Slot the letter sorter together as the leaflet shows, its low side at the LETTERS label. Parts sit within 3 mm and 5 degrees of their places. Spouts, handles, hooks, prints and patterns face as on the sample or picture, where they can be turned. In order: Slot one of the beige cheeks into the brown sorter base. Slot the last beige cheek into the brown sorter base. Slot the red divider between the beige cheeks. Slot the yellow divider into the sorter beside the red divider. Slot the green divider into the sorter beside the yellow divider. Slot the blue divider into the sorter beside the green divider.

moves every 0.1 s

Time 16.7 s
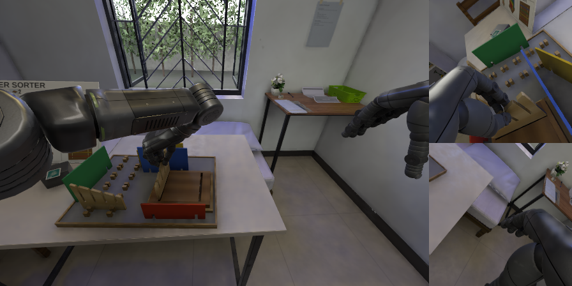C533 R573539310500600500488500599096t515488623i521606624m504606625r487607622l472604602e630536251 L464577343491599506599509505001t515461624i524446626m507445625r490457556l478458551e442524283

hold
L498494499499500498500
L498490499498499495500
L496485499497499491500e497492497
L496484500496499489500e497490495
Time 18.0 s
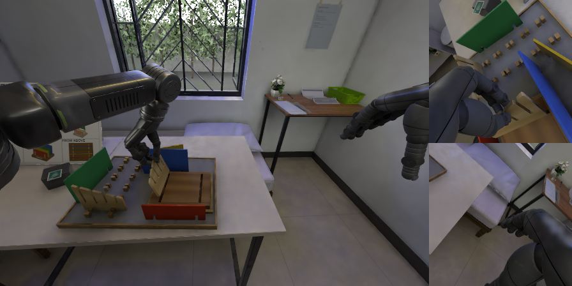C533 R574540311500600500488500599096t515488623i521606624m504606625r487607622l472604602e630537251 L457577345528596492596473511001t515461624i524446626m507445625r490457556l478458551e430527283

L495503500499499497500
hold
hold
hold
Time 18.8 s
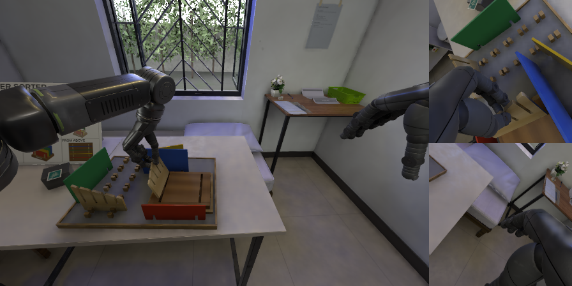C533 R574540311500600500488500599096t515488623i521606624m504606625r487607622l472604602e630537251 L456579346531595491595470512001t515461624i524446626m507445625r490457556l478458551e428528283

L499504499
L499501500500500501500
L500499501500501503500
L502498502500501506500
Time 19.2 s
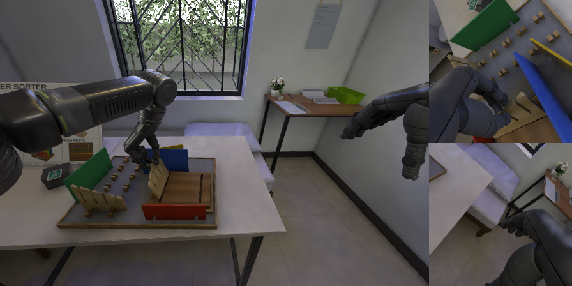C533 R574540311500600500488500599096t515488623i521606624m504606625r487607622l472604602e630537251 L456580346529595491595472511001t515461624i524446626m507445625r490457556l478458551e429529283

L506497502500501511500
L510497501500502515500
L514498499501502517500
L514499498503502516500
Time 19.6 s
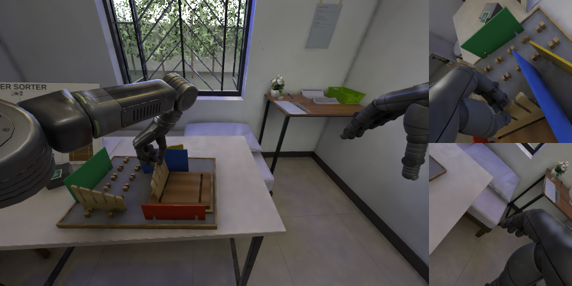C533 R574540311500600500488500599096t515488623i521606624m504606625r487607622l472604602e630537251 L460580347509599491599491509001t515461624i524446626m507444625r490457556l478458551e439529285

L513500497505501515500t504483494i498509496e521505503
L512501496506501513500e514507503
L509502494506501510500
L505501494506500506500
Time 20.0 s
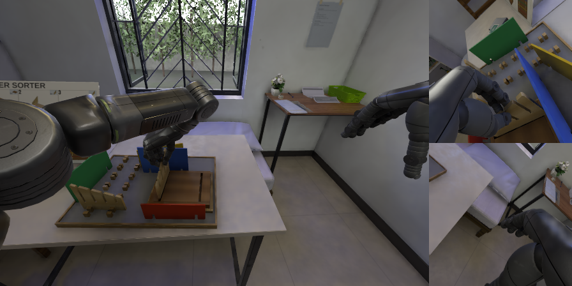C533 R573539310500600500488500599096t515488623i521606624m504606625r487607622l472604602e630536251 L463579346494600498600506508001t516461625i525446625m507444625r490457556l478458551e445529285

L501501493506500503500
L500502493505500501500e495493497
L499503494504500500500e496492497
L499504495e499493497
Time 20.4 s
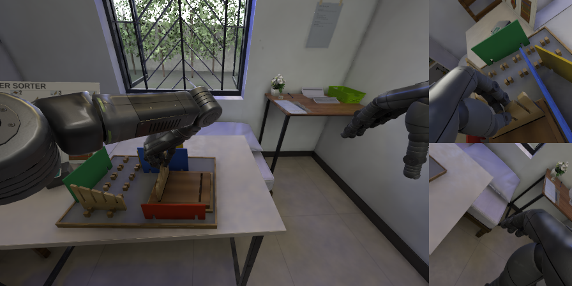C533 R573539310500600500488500599096t515488623i521606624m504606625r487607622l472604602e630536251 L464580344491599506599509508001t516461624i525446625m507445625r490457556l478458551e443526284

hold
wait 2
L499501498
L499498498500500500500
L499497498
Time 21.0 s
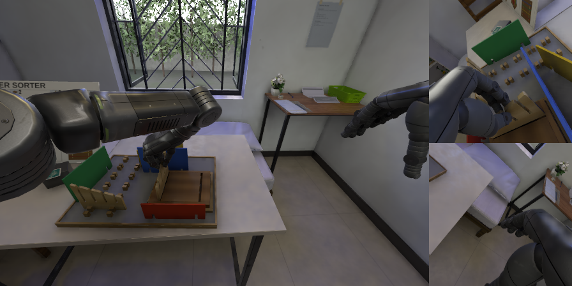C533 R573539310500600500488500599096t515488623i521606624m504606625r487607622l472604602e630536251 L464580344491599506599509508001t516461625i525446625m507445625r490457556l478458551e443525284

L499496499
L499495499
L499495499
L499496498
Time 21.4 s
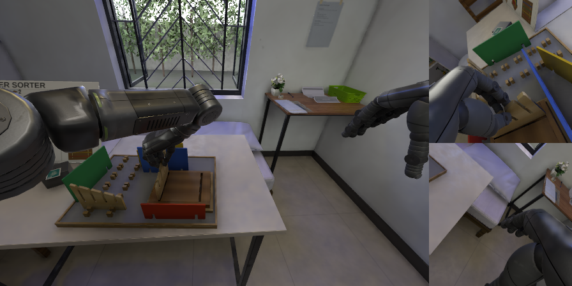C533 R573539310500600500488500599096t515488623i521606624m504606625r487607622l472604602e630536251 L464578344491599506599509508001t516461625i525446625m507445625r490457556l478458551e443524283

hold
hold
hold
L499495499499500497500
L498490499499500494500
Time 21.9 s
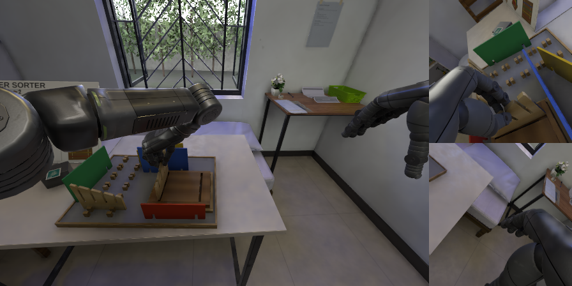C533 R573539310500600500488500599096t515488623i521606624m504606625r487607622l472604602e630536251 L464578343492600505599508508001t516461625i525446625m507445625r490457556l478458551e442524283

L497485500498500491500
L495483500497500488500
L493486500495499485500
L489492500495499483500
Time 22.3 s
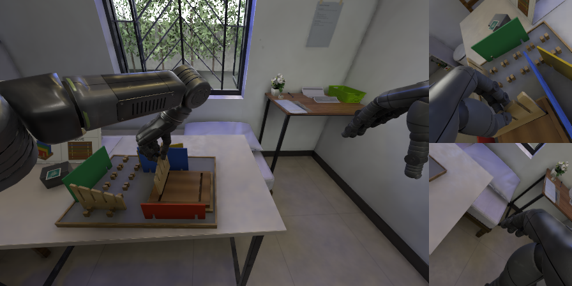C533 R573539310500600500488500599096t515488623i521606624m504606625r487607622l472604602e630536251 L463573344504600502600496508001t516461625i525446625m507445625r490457556l478458551e438523282

L486502501495500484500
L484509502497500486500
L487511501497500489500
L489510500498500492500
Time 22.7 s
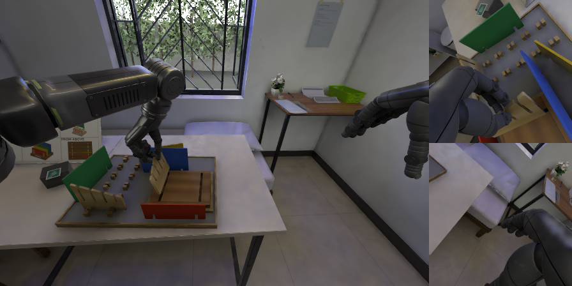C533 R574539310500600500488500599096t515488623i521606624m504606625r487607622l472604602e630536251 L459575344526597496596475510001t516461625i525446625m507445625r490457556l478458551e429526282

L492507500498500494500
L493506500498500494500
L494503499
hold
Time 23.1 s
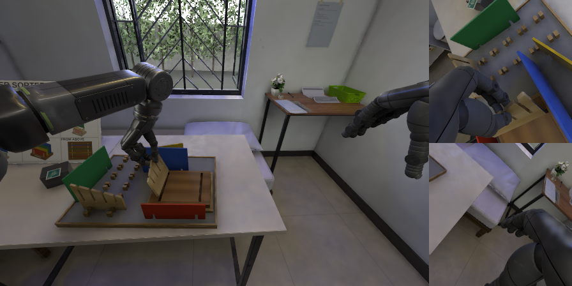C533 R574539310500600500488500599096t515488623i521606624m504606625r487607622l472604602e630536251 L456577345533594493594468511001t516461625i525446625m507445625r490457556l478458551e425528282

hold
hold
L500500500
L500502501500500499500e505498501
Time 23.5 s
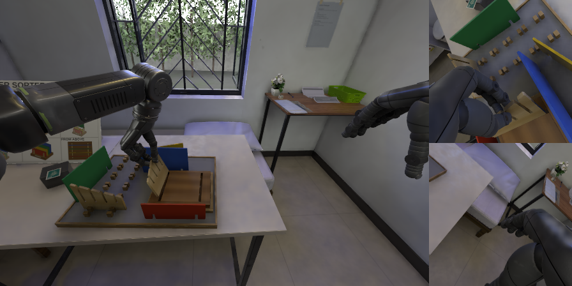C533 R574539310500600500488500599096t515488623i521606624m504606625r487607622l472604602e630536251 L456578345533594493594468511001t516461625i525446625m507445625r490457556l478458551e425528282

L500504501e503500500
L499505500
hold
L499502499500500502500
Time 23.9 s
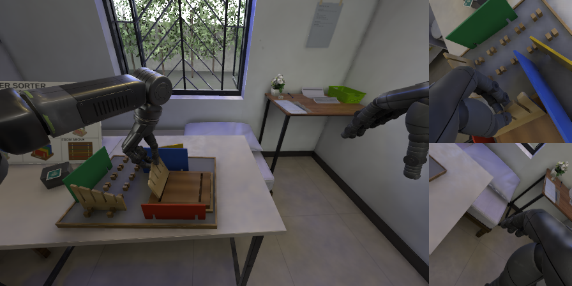C533 R574540310500600500488500599096t515488623i521606624m504606625r487607622l472604602e630537251 L456580345534594493594467511001t516461625i525446625m507445625r490457556l478458551e425529282

L500499500500500504500
L502498502500500506500
L506496502500501511500
L510496501501502515500
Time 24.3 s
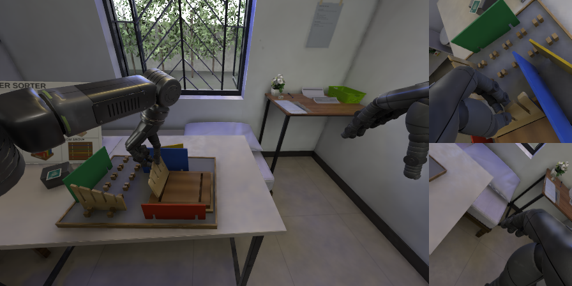C533 R574539310500600500488500599096t515488623i521606624m504606625r487607622l472604602e630537251 L458580346523597493597477510001t516461625i525446625m507445625r490457556l478458551e430528283

L513497499502502517500
L513499498503502516500
L513500497505501515500
L512501496506501513500
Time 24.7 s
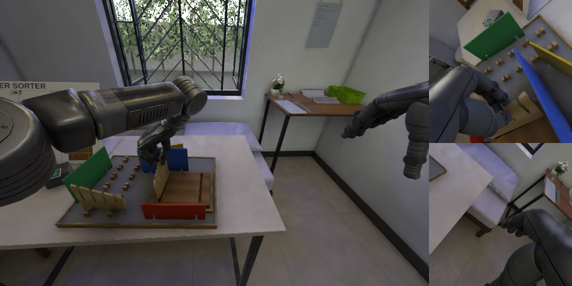C533 R573540310500600500488500599096t515488623i521606624m504606625r487607622l472604602e630537251 L462580346502600497600498507001t516461625i525446625m507445625r490457556l478458551e440528285

L509501495507501510500
L505502494506500506500
L502502494506500503500
L500502494505500501500
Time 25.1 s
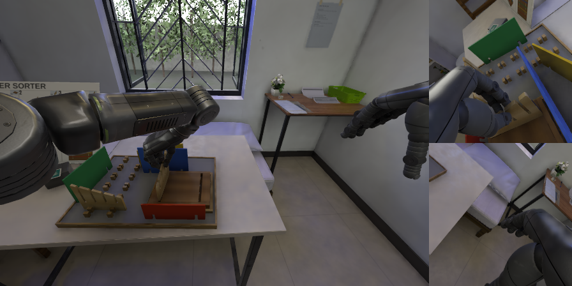C533 R573540310500600500488500599096t515488623i521606624m504606625r487607622l472604602e630536251 L464580345494600504600506507001t516461625i525446625m507445625r490457556l478458551e442526284

L499502495504500500500
L499502496
hold
hold
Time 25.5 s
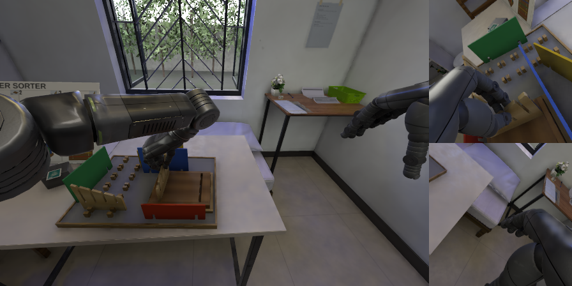C533 R573540310500600500488500599096t515488623i521606624m504606625r487607622l472604602e630536251 L464581344494600508600505507001t516461625i525446625m507445625r490457556l478458551e440526284

hold
L499499498
L499498498
L499496499
L499494499
L499491499
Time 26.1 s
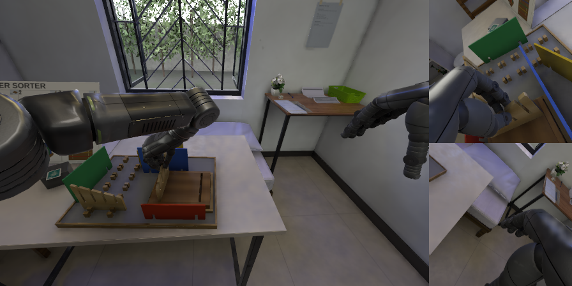C533 R573539310500600500488500599096t515488623i521606624m504606625r487607622l472604602e630536251 L464580344494600507600505507001t516461625i525446625m507445625r490457556l478458551e440525284

L499489498
L499491498
hold
hold
hold
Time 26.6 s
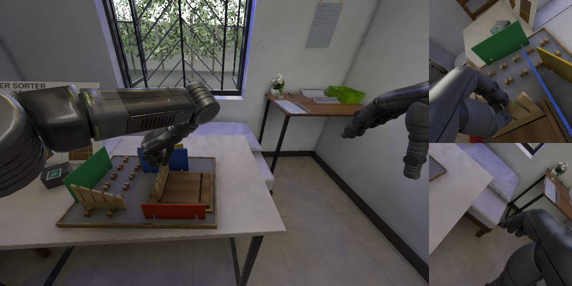C533 R573540310500600500488500599096t515488623i521606624m504606625r487607622l472604602e630537251 L464578344494600508600505507001t516461625i525446625m507445625r490457556l478458551e440524283

hold
L499492499499500497500
L498484500498500494500e500493497
L496475500497499489500e497487494
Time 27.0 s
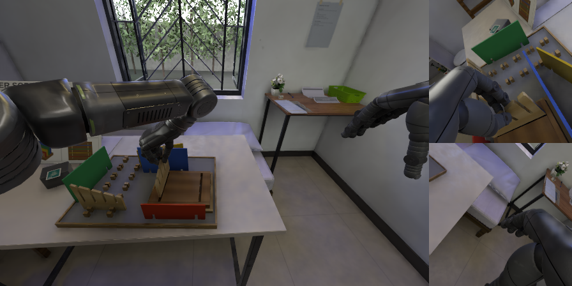C533 R573539310500600500488500599096t515488623i521606624m504606625r487607622l472604602e630536251 L464575343498600506600502507001t516461625i525446625m507445625r490457556l478458551e439523283

L493473500495499486500e492489493
L486484501494499483500e483498497
L481501502494499483500e478506500
L479515503495499485500e474514502
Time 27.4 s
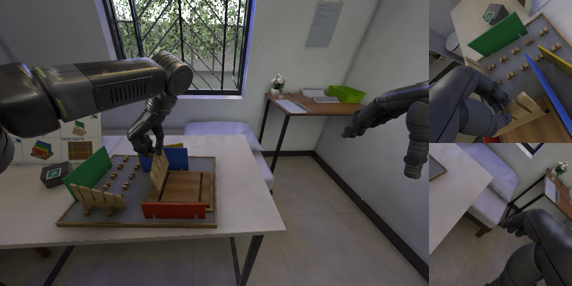C533 R573539310500600500488500599096t515488623i521606624m504606625r487607622l472604602e630536251 L460571344520598498597480510001t516461625i525446625m507445625r490457556l478458551e434521281

L483517503496499487500e478514502
L489518500497500490500e483514504
L494514499498500493500e490510503
L498509498499500496500
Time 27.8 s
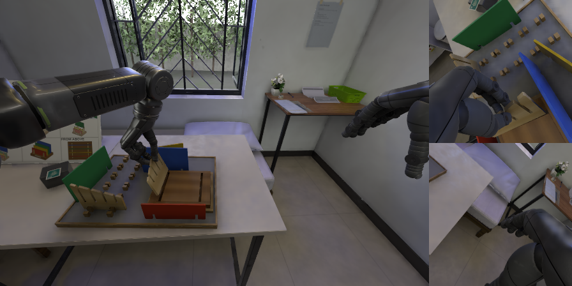C533 R574539310500600500488500599096t515488623i521606624m504606625r487607622l472604602e630536251 L457577345532594495594468511001t516461625i525446625m507445625r490457556l478458551e426525281

L499503499
hold
hold
hold
L499500500500500499500
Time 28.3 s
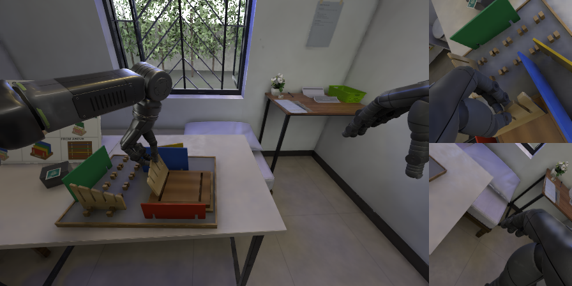C533 R574539310500600500488500599096t515488623i521606624m504606625r487607622l472604602e630536251 L457577345533594495594468511001t516461625i525446625m507445625r490457556l478458551e425526281

L499502501
L499504501
L499505500500501499500
L499504499500501500500
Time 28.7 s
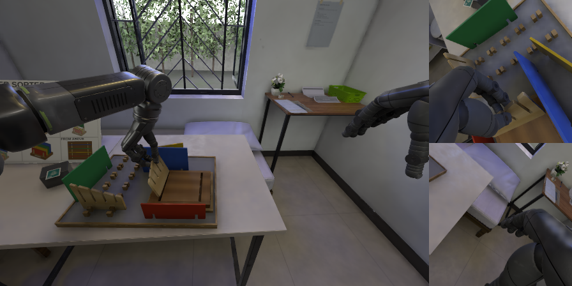C533 R574539310500600500488500599096t515488623i521606624m504606625r487607622l472604602e630536251 L457579345534594494594467511001t516461625i525446625m507445625r490457556l478458551e425527282

L499501499500500501500
L500499500500500503500
L502497502500500506500
L506497502500501511500
